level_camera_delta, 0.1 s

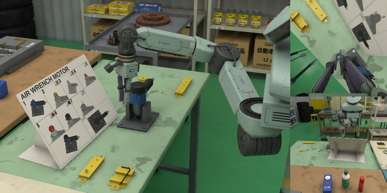R -84 728 1452, -6 100 -5, -51 1 86, 7. Base. Camera 905, -1 45 89, 100 1 0

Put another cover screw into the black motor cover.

R533480558498518500498 B500500500
